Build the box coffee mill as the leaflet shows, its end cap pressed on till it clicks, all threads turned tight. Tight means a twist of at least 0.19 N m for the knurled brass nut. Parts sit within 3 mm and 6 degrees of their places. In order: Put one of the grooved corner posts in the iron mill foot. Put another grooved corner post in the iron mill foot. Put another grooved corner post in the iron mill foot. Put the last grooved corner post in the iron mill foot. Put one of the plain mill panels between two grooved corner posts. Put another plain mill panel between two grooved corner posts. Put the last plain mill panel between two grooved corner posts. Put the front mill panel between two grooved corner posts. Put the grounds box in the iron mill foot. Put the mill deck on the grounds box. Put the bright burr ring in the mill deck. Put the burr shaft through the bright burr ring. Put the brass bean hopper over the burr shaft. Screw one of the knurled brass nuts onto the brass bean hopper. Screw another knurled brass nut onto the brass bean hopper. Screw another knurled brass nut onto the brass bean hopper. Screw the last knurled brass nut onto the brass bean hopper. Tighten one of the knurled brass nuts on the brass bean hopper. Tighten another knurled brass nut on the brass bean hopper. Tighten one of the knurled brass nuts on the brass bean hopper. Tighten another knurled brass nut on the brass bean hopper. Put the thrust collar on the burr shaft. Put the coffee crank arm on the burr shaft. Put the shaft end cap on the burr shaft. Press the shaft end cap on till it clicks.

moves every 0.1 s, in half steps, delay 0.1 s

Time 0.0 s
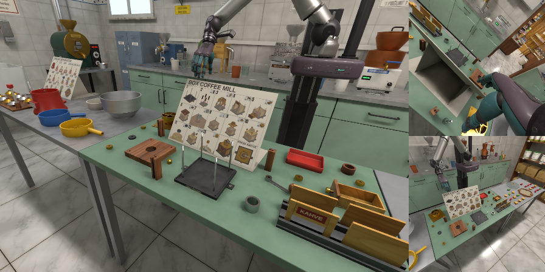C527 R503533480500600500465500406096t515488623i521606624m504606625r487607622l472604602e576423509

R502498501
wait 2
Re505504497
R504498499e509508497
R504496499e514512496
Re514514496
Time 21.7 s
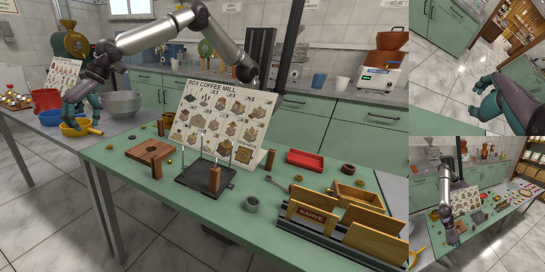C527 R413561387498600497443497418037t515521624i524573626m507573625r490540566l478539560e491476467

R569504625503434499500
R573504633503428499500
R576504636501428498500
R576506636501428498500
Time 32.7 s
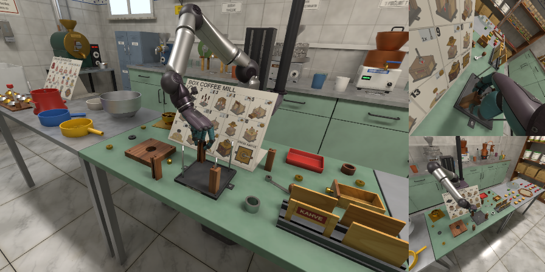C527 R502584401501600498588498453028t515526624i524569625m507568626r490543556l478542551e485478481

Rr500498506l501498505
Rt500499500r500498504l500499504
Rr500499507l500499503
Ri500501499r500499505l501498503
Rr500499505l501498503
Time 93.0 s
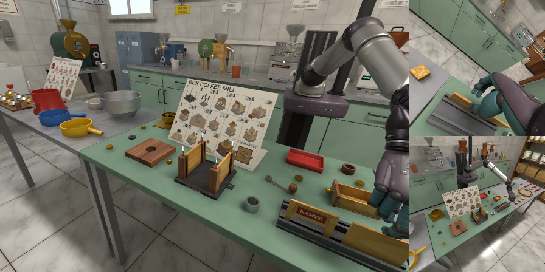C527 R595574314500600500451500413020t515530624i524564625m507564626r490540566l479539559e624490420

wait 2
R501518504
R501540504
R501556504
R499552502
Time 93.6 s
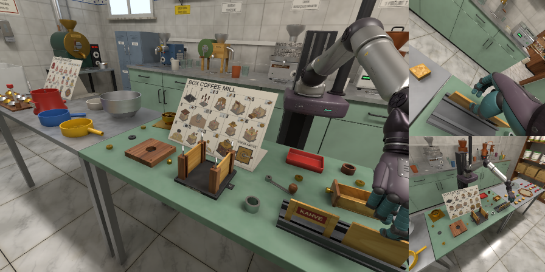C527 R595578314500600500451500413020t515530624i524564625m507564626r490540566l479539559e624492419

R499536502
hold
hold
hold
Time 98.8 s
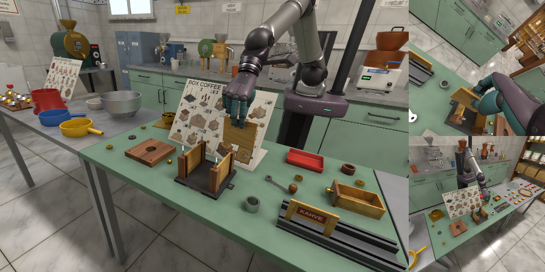C527 R526550379500600500450500414001t515538624i524555625m506555625r491540560l481537557e588464469

R466490542
R473492533
R478494531
R477494533
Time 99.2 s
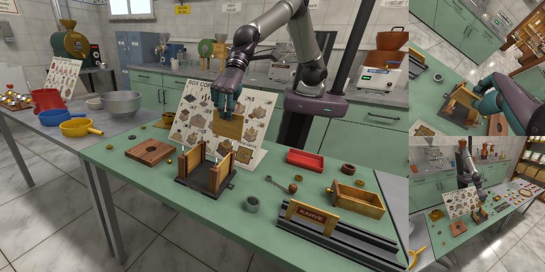C527 R520548385500600500450500413001t515538624i524555625m506555625r491540560l481537557e585464473

R479496533
R479498533
R481504532
R485512529
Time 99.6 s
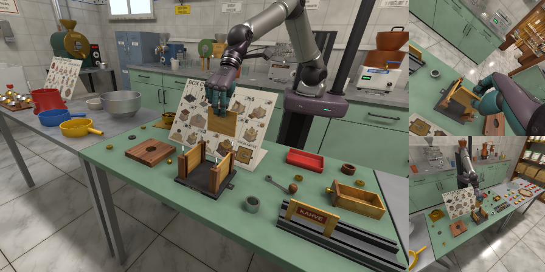C527 R516548391500600500450500413001t515538624i524555625m506555625r491540560l481537557e584464476

R489526522
R493540515500502500500
R498552508
R501554504
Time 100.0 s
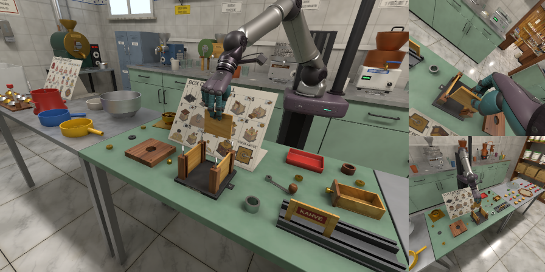C527 R514555394500600500449500414001t515538624i524555625m506555625r491540560l481537557e581466477

R504538501
R504518501
R502504501
hold
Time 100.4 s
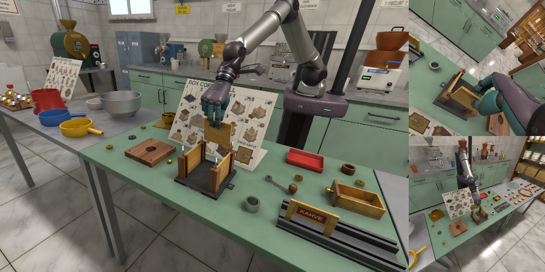C527 R514560394500600500449500414001t515538624i524555625m506555625r491540560l481537557e579468477

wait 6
R504496501
hold
hold
hold
hold
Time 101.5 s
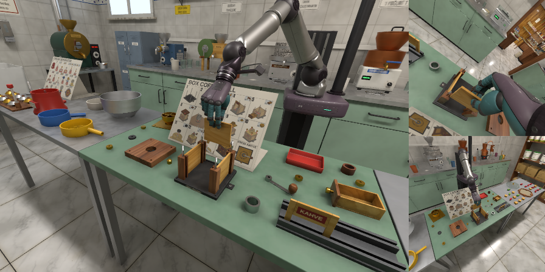C527 R514560394500600500449500414001t515538624i524555625m506555625r491540560l481537557e580468477

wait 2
R502504501497498501500
R504510501495498503500
R503514503494498504500
R503514503494498504500
R504514501
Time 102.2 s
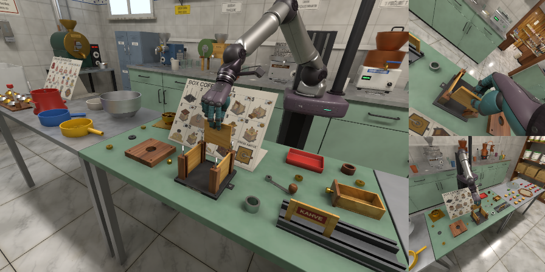C527 R514562394498600498450497413001t515538624i524555625m506555625r491540560l481537557e578468478

R502512501
hold
R501504503
hold
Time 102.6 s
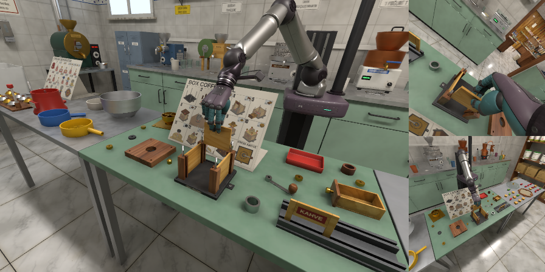C527 R514564394498600497451496413001t515538624i524555625m506555625r491540560l481537557e577469478

hold
hold
R502520501
R502544501
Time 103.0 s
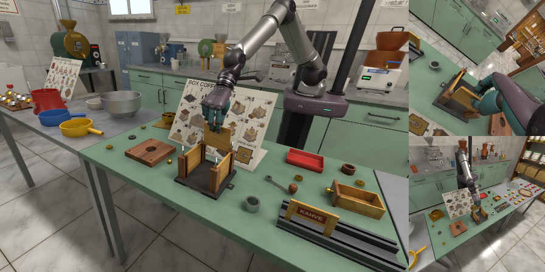C527 R514564394497600496451496413001t515538624i524555625m506555625r491540560l481537557e577469478

R504568501
R501576503
R503572503
R501560503
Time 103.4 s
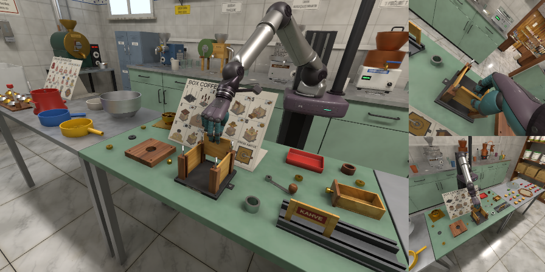C527 R515577394498600497451496413001t515538624i524555625m506555625r491540560l481537557e572475477

R502544501
R502530501
hold
hold
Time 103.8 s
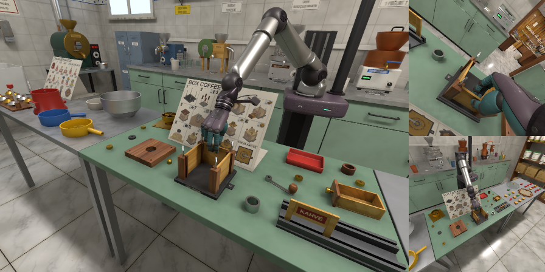C527 R514584394498600497451496413001t515538624i524555625m506555625r491540560l481537557e570479476

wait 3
Rt500506498i499497499m500497498l500499500
Rt501500500i500499500m500499500l500500501
Rt500498500i500502500m500502500l500501500
Rt500496500i500504500m500504500l500501500
Rt500495500i500506500m500507500r500500502l500501500
Rt500495500i500506500m500506500r500500503l500501501
